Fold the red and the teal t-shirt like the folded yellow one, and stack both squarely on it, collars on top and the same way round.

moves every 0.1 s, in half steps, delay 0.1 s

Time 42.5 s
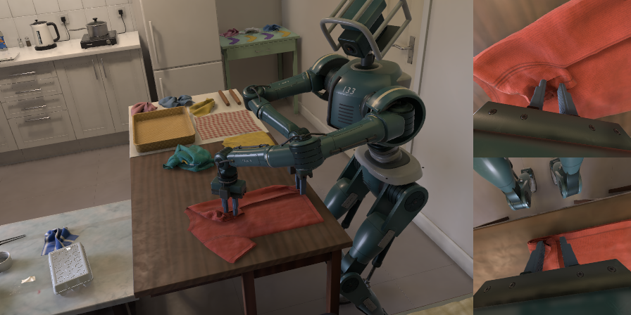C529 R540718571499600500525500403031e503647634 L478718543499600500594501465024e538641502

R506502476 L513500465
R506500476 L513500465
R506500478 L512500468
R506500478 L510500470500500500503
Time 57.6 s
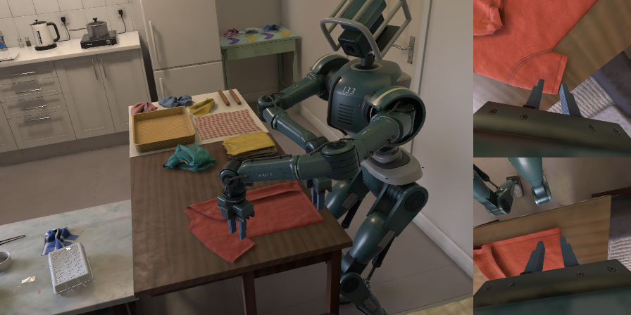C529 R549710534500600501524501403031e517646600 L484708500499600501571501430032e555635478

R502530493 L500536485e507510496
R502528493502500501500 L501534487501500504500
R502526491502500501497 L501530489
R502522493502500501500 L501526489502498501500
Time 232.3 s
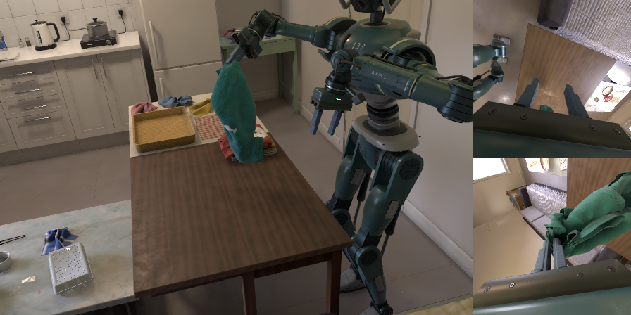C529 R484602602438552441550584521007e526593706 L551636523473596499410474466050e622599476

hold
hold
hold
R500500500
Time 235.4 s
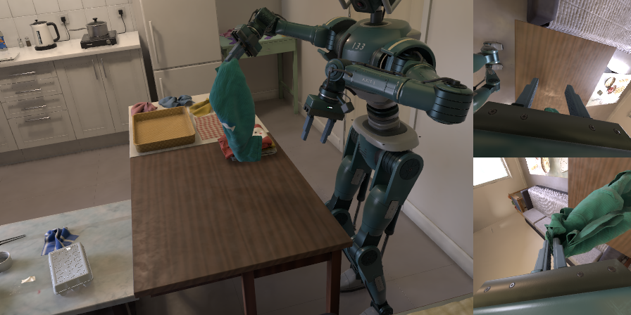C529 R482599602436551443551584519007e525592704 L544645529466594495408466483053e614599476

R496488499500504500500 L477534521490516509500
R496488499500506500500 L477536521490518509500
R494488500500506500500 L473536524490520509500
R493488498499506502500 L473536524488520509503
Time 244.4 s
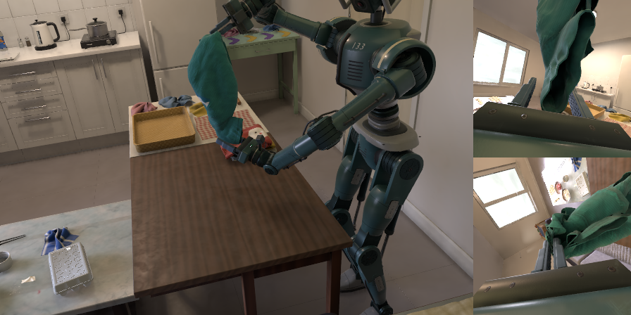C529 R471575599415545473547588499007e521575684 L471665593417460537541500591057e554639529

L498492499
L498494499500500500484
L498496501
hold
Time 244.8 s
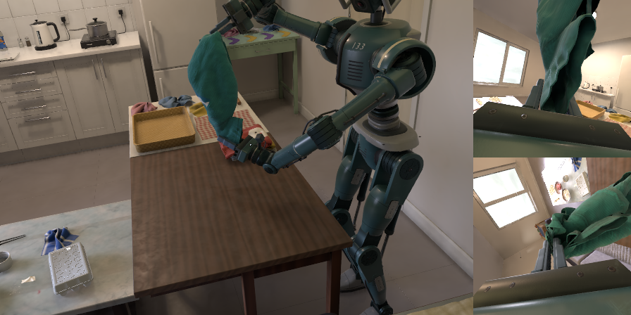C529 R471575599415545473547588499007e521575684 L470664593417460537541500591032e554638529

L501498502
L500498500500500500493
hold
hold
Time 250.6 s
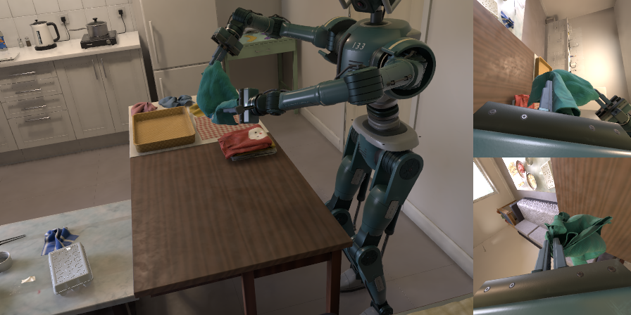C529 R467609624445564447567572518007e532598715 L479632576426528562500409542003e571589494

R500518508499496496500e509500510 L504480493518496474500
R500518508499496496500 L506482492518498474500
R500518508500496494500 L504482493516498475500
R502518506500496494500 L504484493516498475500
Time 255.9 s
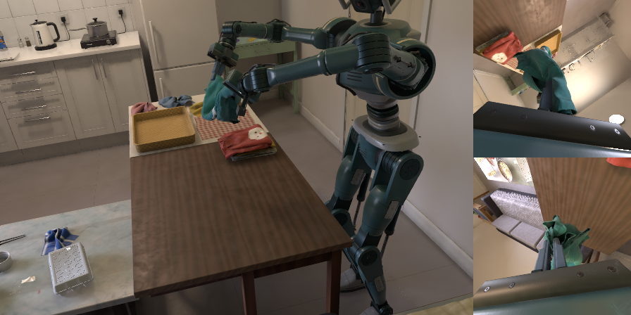C529 R467624629464571440575561527007e533603717 L482616571451541577428431491003e575572498

R513518478498498499500 L507466504
R514518475 L507464504499498498500
R515520473498498501500 L507460504
R515522471496498499500 L508456506502498499500
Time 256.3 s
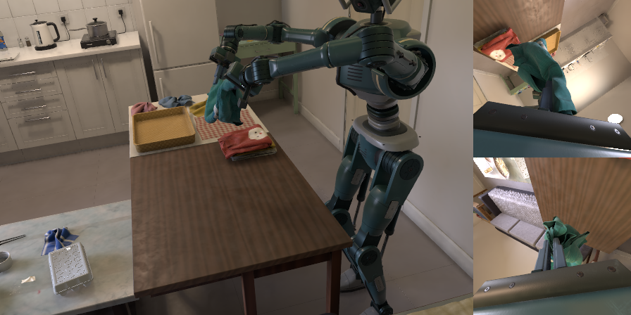C529 R469627624465570438575561527007e532604716 L484609571450541576428432490003e578567499

R516524469496498499500 L510454508502498499500
R516524469496498499500 L510454508499496498500
R518526468496498499500 L510454508
R517528471496498499500 L510452508500498500500
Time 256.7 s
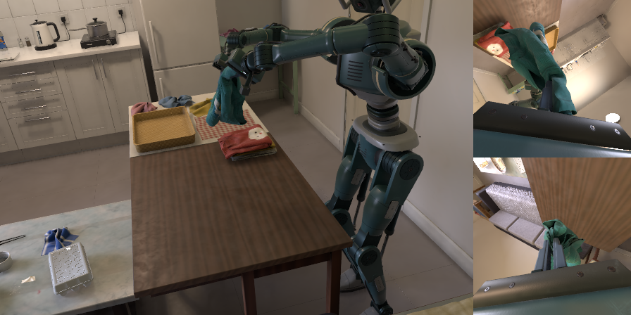C529 R473633617466569435575561526007e531607714 L486599573449542575427432488003e581560501

R516528469496498499500e494502493 L510450508502496499500
R518528468498496499500e491502488 L511452509
R518528468498498499500 L511450509499496498500
R516534469 L513448511e520472511
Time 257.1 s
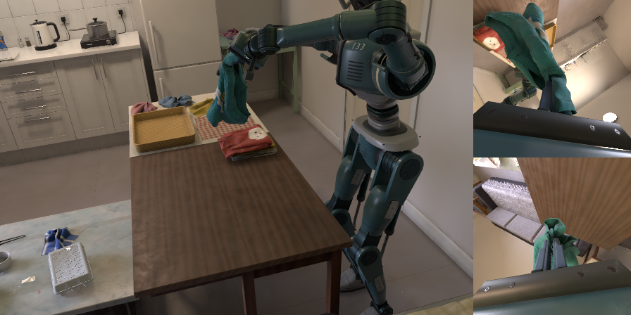C529 R476639610468567433575561526007e529608712 L488589575448542574427433486003e586554504

R518536468 L516446512500496500500e519478507
R518536468 L516448512500496500500e518482505
R515532473 L513454511499496498500e514486506
R511522480500500500504 L509462510499496498500e510490506
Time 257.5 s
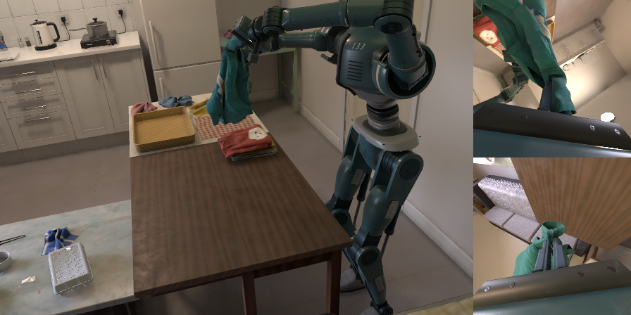C529 R480646603469567433575561526007e527611709 L491578577446542573427433485003e590550506

R506514490 L505478505
R503506497500500500514 L502488501
L500492500
R501498504500500500517
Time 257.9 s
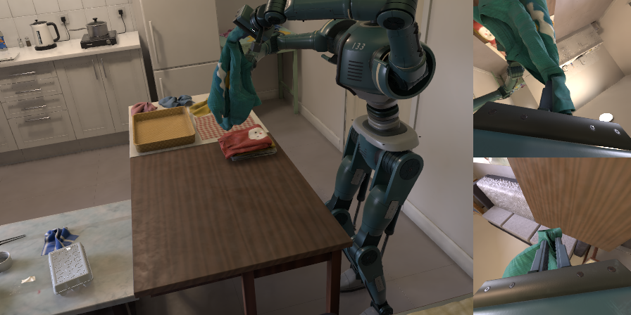C529 R481649601468567432575561526023e526612708 L492573578445543572427434484003e590549507

R502498508 L500496500
R502496508500500500517 L500496500
R501496510
R501494510500500500508
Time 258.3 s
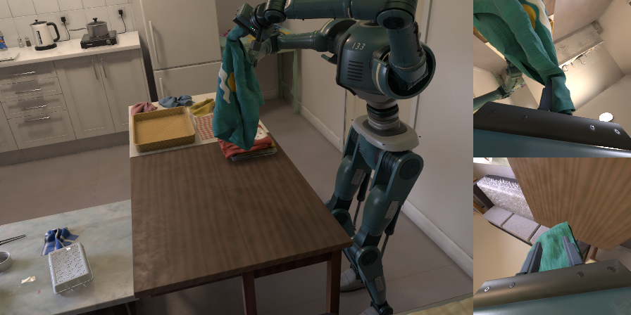C529 R482648603468567432575561526049e527611709 L492572578445543572427434484003e590549507

R502494516496496501500
R503494520491494505504
R504494530489492505500
R507490540489492507503
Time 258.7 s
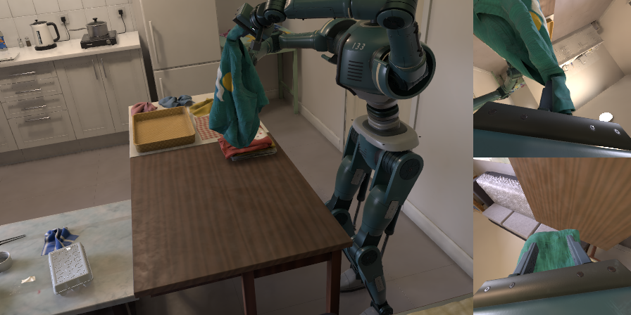C529 R482647606469563429573564525058e531612715 L492572578445543572427434484003e590549507

R507490548489492507500
R508490552487492506503
R509490556489492505500
R510490558491492505503
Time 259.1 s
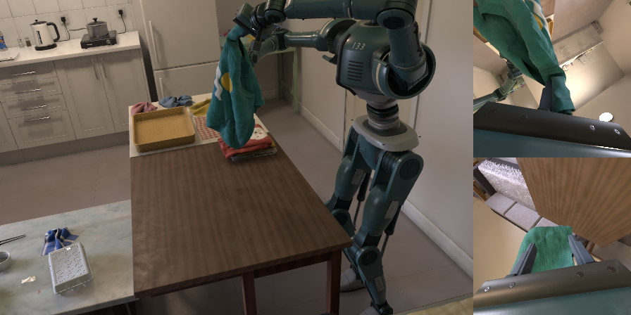C529 R484645617471556422568569524064e541612724 L492573578445543572427434484003e590549507

R510490558491492505500
R508492558491494505500
R507492554491494505500
R507492550492494502504
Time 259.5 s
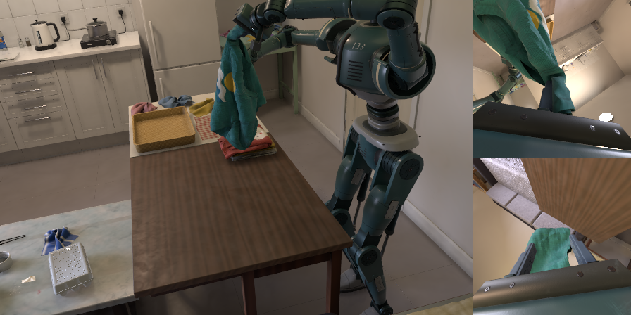C529 R486643629473550418565573522067e551611731 L492573578445543572427434484003e590549507

R506492546494496502500
R507492540495496504500
R504496524
R502498508
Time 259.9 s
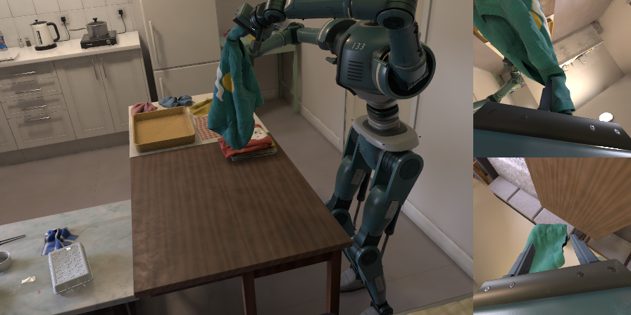C529 R487641639474545415562575521071e557609735 L492573578445543572427434484003e590549507

hold
hold
hold
hold
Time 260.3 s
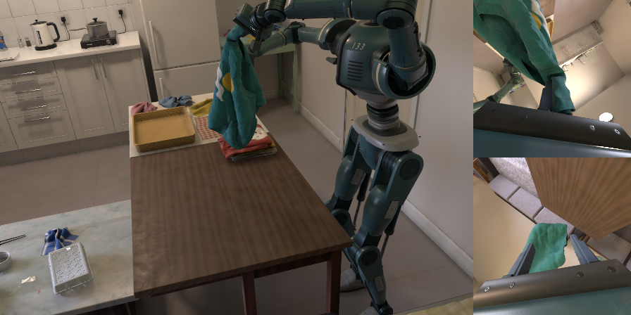C529 R487641639474545415562575521071e558609735 L492573578445543572427434484003e590549507

hold
hold
hold
hold
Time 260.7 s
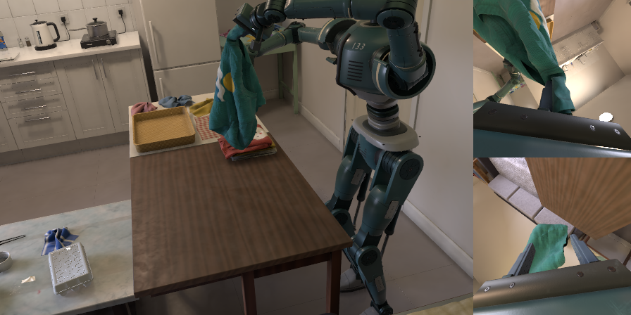C529 R487641639474545415562575521071e557609735 L492573578445543572427434484003e590549507

hold
hold
hold
hold
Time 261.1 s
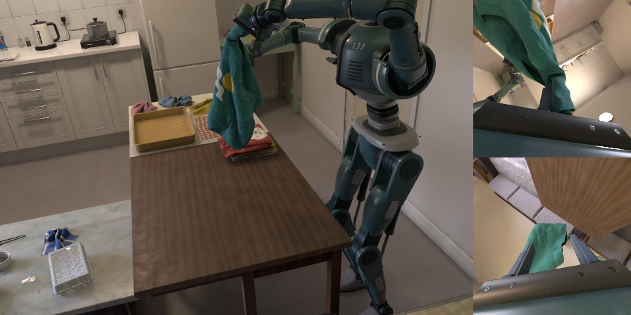C529 R487641639474545415562575521071e557609735 L492573578445543572427434484003e590549507

hold
hold
hold
hold
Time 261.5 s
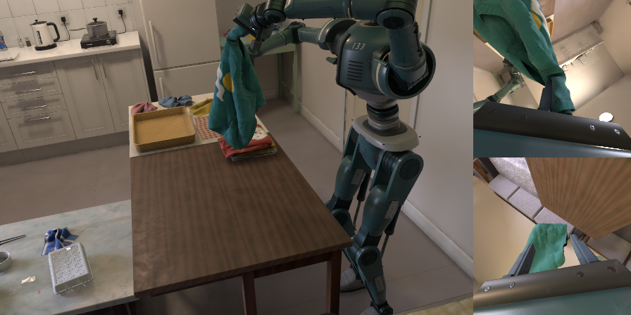C529 R487641639474545415562575521071e557609735 L492573578445543572427434484003e590549507

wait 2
R505506496498504499500 L498500501500498500500
R511512493495508495500 L494500502502496499500
R512518491493510496500 L495500504502494499500
R514518490493510496500 L492500502500494500500
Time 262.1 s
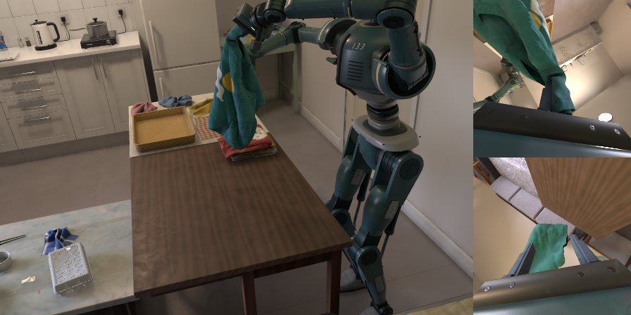C529 R489643638472544414565574517071e559609735 L491573578444543571427434482003e590548507

R515520488492512494500 L492500502500494500500
R517520487492514494500 L492500502499492498500
R519522486490514494500 L492502502501492498500e497496505
R519522486490514492500 L491500505502492499500e494500502
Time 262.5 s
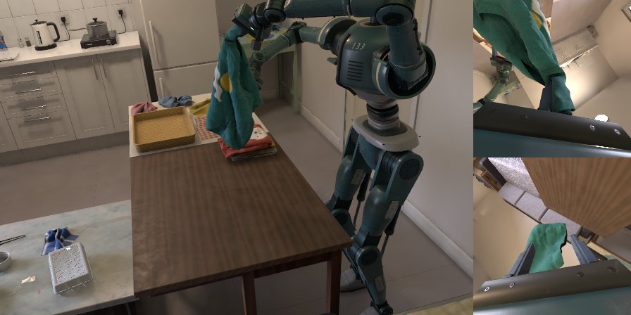C529 R492647635466540415568573506071e560609736 L490573579441543568428434479003e590547509

R518526483489516491500 L488500503502492499500e495500505
R518524483490518492500 L490502503499492498500e496496509
R515520488492514494500 L492500502499492498500
R510510491495510495500 L495498504500494500500
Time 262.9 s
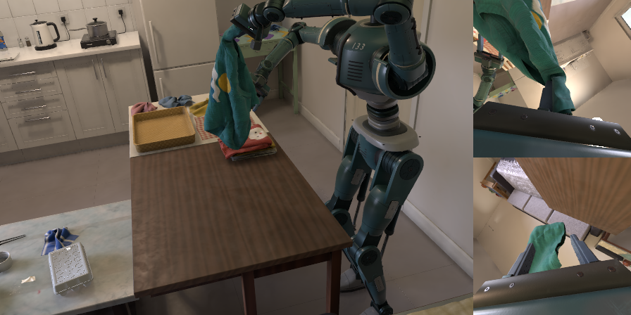C529 R496652632458535416572569492071e560610736 L488573580437544565428435474003e590546511

R509506489493506496500e489490497 L496500501502496499500
R509506487493506498500e484484496 L496500501502496499500
R508508492495510497500e481480493 L496500501500496500500e503496503
R515514488492514494500e479482491 L492500502500492500500e502490514
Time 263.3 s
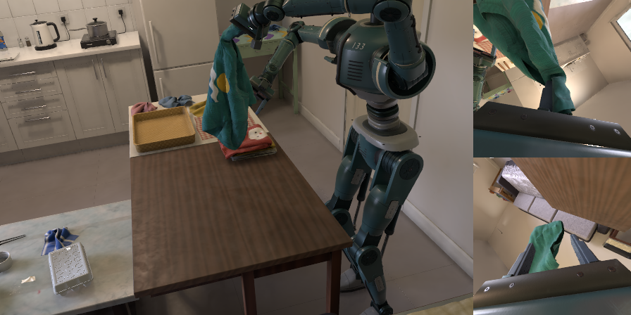C529 R498654630454532417573566485071e558608735 L487573580435543563429436471003e590545512

R517518485489518491500 L490500503501490498500e501486520
R518518481485518490500 L491500505501490498500
R515514479481514491500 L491500505499492498500
R516510477477512492500 L490502503499492498500
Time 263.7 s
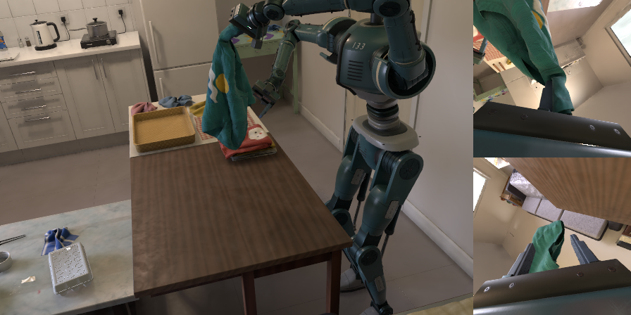C529 R501657626446527420575559470071e553608732 L485573581432544559430436467003e590542516

R516508477476510494500 L490502503501492498500
R516508477476510494500 L490500503501492498500
R515508477473510493500 L490498503501492498500
R515508477473510493500 L492498502502492499500
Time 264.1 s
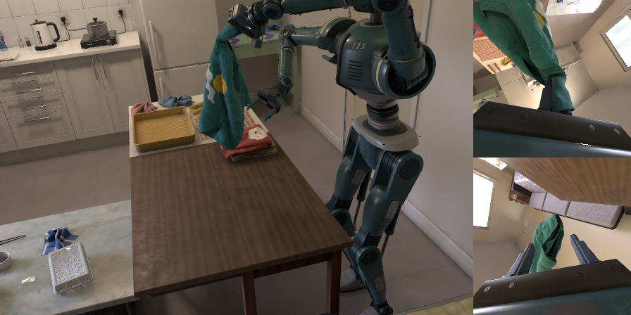C529 R505659621440514421574547452071e547614728 L483573581429545554431438462003e589540520

R515506477476510494500 L492500502500492500500
R513506478478510494500 L492502502499492498500
R511506478478508494500 L492500502501492498500
R511506478476508494500 L492500502501492498500
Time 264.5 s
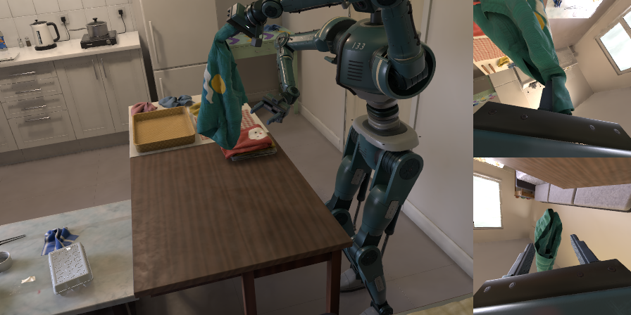C529 R507660616436504424573535441071e541621722 L481574582427546551433439459003e590538524

R511504478478510494500 L494500502499494498500
R509504479479510493500e476532465 L494500502499494498500
R507504479480508495500 L494500502501494498500
R507504481480506495500 L494500502501494498500
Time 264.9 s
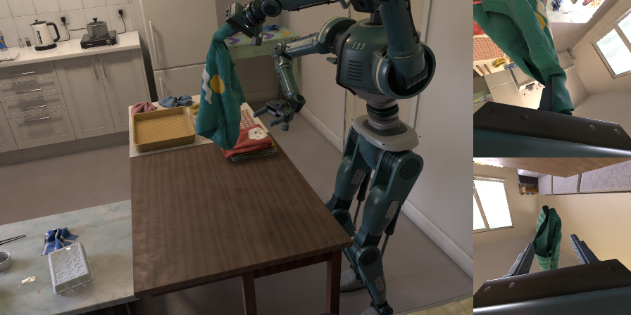C529 R509661612431495428570522432071e537628715 L480574582425547547434440455003e589536528

R506502484482506495500 L496500501499494498500e500498508
R506500484482508497500 L499500502500494500500
R504500484484508496500 L498500501502494499500
R504502484486506495500 L496500501
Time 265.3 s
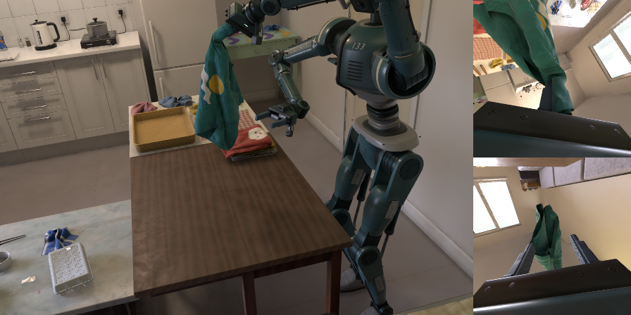C529 R510661608427487433566510426071e535635709 L479574582424548544435441452003e590536530

R503502487487504497500 L496498501499496498500
R503500489489504497500 L498500501499496498500
R502500491491504496500 L498500501500496500500
hold
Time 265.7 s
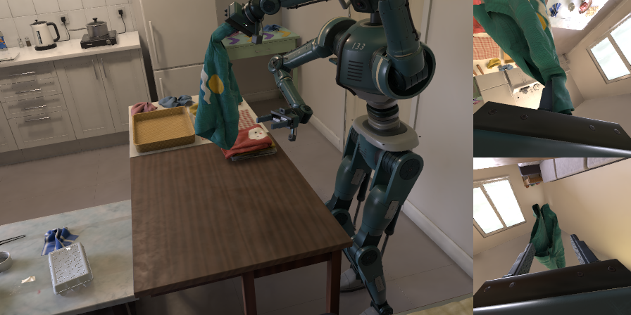C529 R511661606424483437564501423071e535640705 L478574582423549542436442450003e590535533

L500500500
R500500500
hold
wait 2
R495500495499498502500
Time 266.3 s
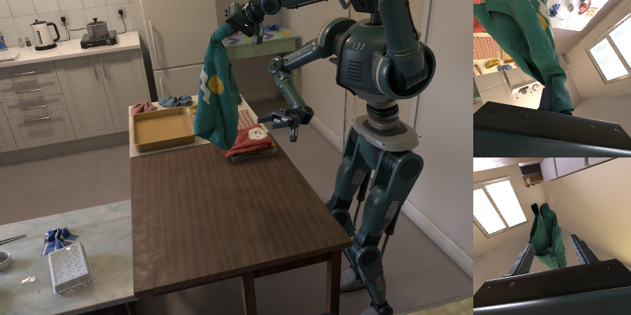C529 R511661605424483438563500423071e535640705 L478574583423548542436441450003e590535533

R489500491
R484500488499496502500
R484500486497496503497
R481500482497496503500
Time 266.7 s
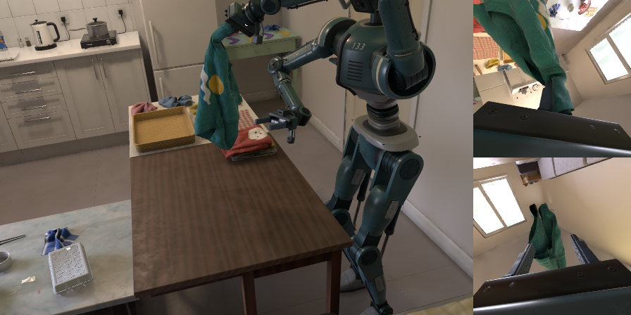C529 R508661603426480436565500424068e534640704 L478574582423548542436441450003e590535533

R478500481497496503500
R476500480499494502500e485492483
R476502480499494502500
R475502478497494503500
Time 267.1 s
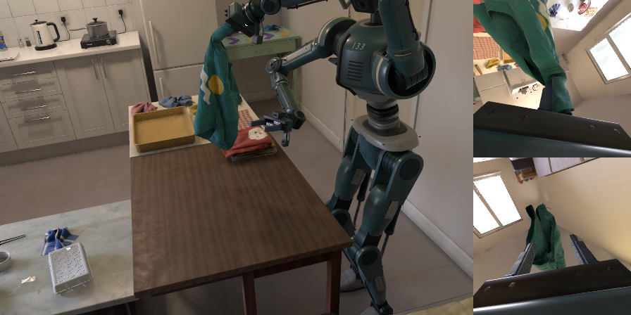C529 R503661598429477434568500427068e531639700 L478574582423548542436441450003e590535533

R475502476497494503497
R472500474497492503500
R472498474495492505500
R472498474497494503500
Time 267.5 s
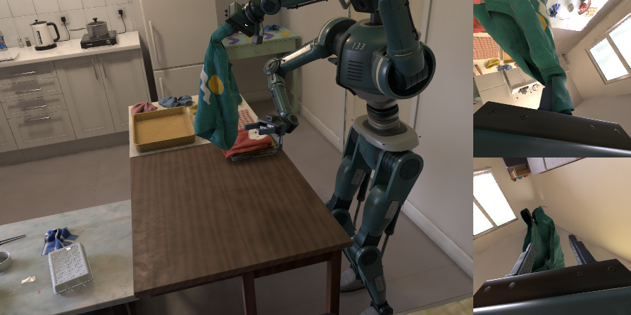C529 R497662593433473431572500431065e529639696 L478574582423548542436441450003e590535533

R472500474499496502500
R472498474e486496473
R474496474e486496473
R474494474e487496477
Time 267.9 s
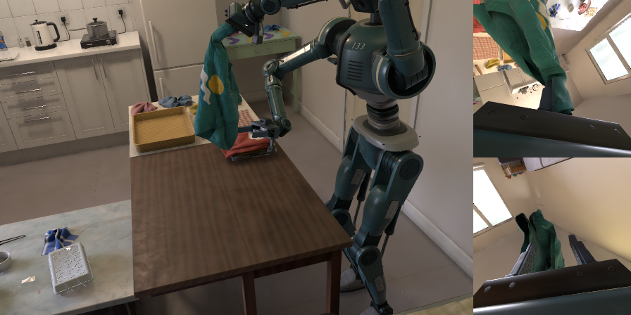C529 R491661587435472430573500432065e526639691 L478574582423548542436441450003e590535533

R476492473
R477490475
R477488477
R480490479
